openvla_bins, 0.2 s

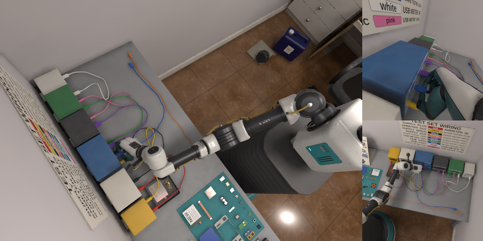R -268 150 1009, -52 46 72, -58 -81 10, 2, tips 17 34 106, 18 59 107, 7 43 65, -9 41 58, -21 40 52. Base. Camera 1118, 18 -29 -94

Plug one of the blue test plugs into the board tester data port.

128 129 128 128 128 128 0 128 128 128 128 128 128 128 129 127 127 129 127 128 128 128 128 128 128
